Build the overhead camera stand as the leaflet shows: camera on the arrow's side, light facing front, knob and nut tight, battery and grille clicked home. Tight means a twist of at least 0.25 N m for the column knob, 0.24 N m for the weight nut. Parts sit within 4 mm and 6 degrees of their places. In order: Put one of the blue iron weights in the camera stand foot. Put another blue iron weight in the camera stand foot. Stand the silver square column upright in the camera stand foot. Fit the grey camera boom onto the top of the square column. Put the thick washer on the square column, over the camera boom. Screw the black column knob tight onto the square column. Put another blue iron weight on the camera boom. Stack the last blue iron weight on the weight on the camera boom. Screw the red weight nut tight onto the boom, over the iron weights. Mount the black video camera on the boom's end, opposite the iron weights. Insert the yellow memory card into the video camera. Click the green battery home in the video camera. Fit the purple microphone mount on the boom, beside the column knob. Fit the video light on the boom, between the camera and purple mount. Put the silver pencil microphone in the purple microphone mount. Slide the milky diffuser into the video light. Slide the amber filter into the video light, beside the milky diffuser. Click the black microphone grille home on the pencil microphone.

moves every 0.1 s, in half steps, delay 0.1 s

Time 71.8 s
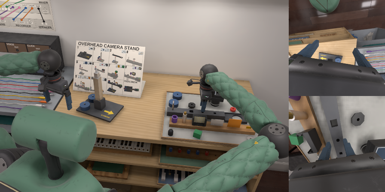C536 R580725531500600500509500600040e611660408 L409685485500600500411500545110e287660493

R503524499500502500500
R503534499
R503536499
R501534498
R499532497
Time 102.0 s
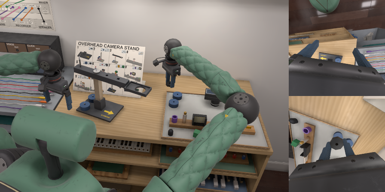C536 R534701552500600500454500589038e587649437 L409685485500600500411500545110e287659493

R413450499499460502500
R414452497499462502500
R411454497502460501500e452488538
R411456497502462501500e449488538
R410456496500462500500e445490541
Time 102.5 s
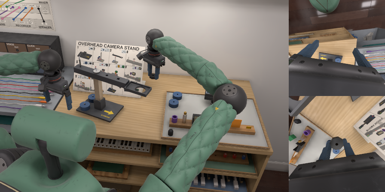C536 R512689552500600500427500568038e577644444 L409685485500600500411500545110e288659493

R410458496500462500500e442492541
R408460498500462500500e440492542
R404458498500460500500e434492543
R401458498500460500500e429492544
R398460496502460501500e427494543
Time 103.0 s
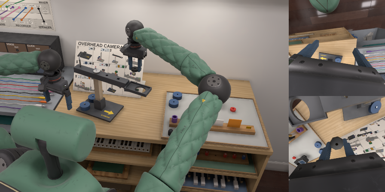C536 R488679553500600500408501539038e564640452 L409685485500600500411500545110e288659493

R398462496502462501500e425496542
R397466498500464500500e421496542
R394470498500466500500e415498543
R392474497500468500500e412500541
R398482496500474500500e415504536
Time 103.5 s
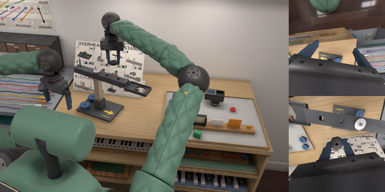C536 R460670553500600500400500505038e545636461 L409685485500600500411500545110e288659493

R417494496502484501500
R443508496502492501500
R472512496
R492506497
hold
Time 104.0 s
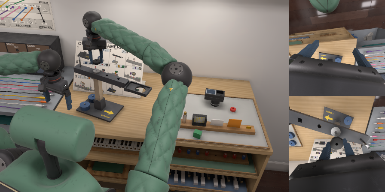C536 R441670553500600500400500492038e532636466 L409685485500600500411500545110e288658493

hold
hold
hold
R502498482
R503502469
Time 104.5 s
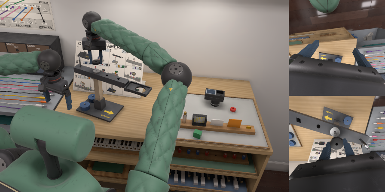C536 R441671553500600500400500492038e532636466 L409685485500600500411500545110e288659493

R506506466499500502500
R504510472
R501512484
R500512493
R500510496
